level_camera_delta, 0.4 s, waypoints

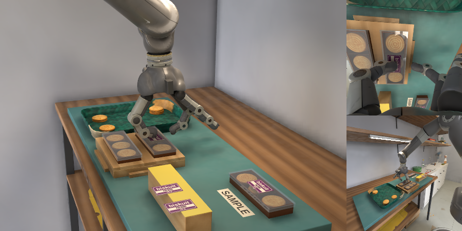R -24 401 1024, 4 100 2, 93 -4 37, 32, tips 0 -29 157, 30 125 157, 0 27 160, -30 125 157. Base. Camera 467, 0 33 95, 100 0 0

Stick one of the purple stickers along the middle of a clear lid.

R500490500500500500501t500499500i500500500m500501500r500501499 B500500500
